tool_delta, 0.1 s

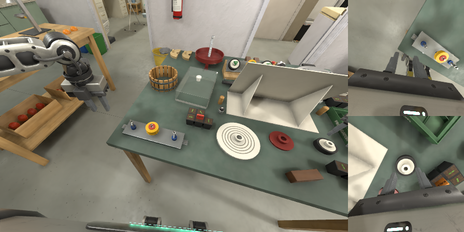R 649 438 250, 0 100 0, 52 0 -86, 50. L -271 343 325, 0 100 0, 100 0 5, 38. Base. Camera 515, 0 77 64, 100 0 0

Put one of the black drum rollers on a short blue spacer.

R499499525500500500500 L500500500
